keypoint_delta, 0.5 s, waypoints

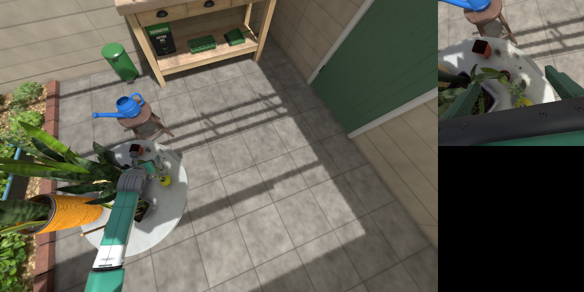R -367 716 193, -23 78 59, 93 0 37, 110. Camera 1527, 0 93 36, 100 0 0

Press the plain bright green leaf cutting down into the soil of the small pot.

R500500505500500499499500499
